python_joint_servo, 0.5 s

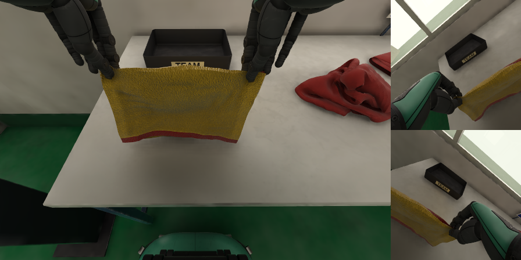R joints -18 130 70 131 -84 76 -100, 432 -92 1010, -1 5 -100, 100 0 -1, 2, tips 16 35 125, 21 53 126, 6 52 126, -12 48 122, -28 49 109. L joints 118 60 -66 133 84 -98 72, 435 142 1012, 0 -5 -100, -100 0 0, 0, tips 16 -37 124, 22 -51 126, 5 -51 125, -12 -47 122, -28 -49 109. Torso joints 131. Base. Head 0 38. Camera 205 0 1153, 58 0 -81, 0 -100 0
right.servo_j([-0.322, 2.270, 1.229, 2.289, -1.463, 1.326, -1.738])
right.gripper.move(0.002)
right.move_thumb(0.016, 0.035, 0.125)
right.move_index(0.021, 0.053, 0.126)
right.move_middle(0.006, 0.052, 0.126)
right.move_ring(-0.012, 0.048, 0.122)
right.move_little(-0.028, 0.049, 0.109)
left.servo_j([2.068, 1.052, -1.151, 2.329, 1.460, -1.704, 1.260])
left.gripper.move(0.000)
left.move_thumb(0.016, -0.037, 0.124)
left.move_index(0.022, -0.051, 0.126)
left.move_middle(0.005, -0.051, 0.125)
left.move_ring(-0.012, -0.047, 0.122)
left.move_little(-0.028, -0.049, 0.109)
torso.move(0.131)
base.move(0.000, 0.000, 0.000)
head.move(-0.001, 0.663)

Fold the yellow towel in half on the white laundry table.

right.servo_j([-0.322, 2.270, 1.228, 2.289, -1.463, 1.326, -1.739])
right.gripper.move(0.000)
right.move_thumb(0.019, 0.073, 0.106)
right.move_index(0.019, 0.032, 0.116)
right.move_middle(0.005, 0.042, 0.121)
left.move_thumb(0.019, -0.073, 0.106)
left.move_index(0.019, -0.031, 0.116)
left.move_middle(0.005, -0.042, 0.120)
left.move_little(-0.028, -0.050, 0.109)
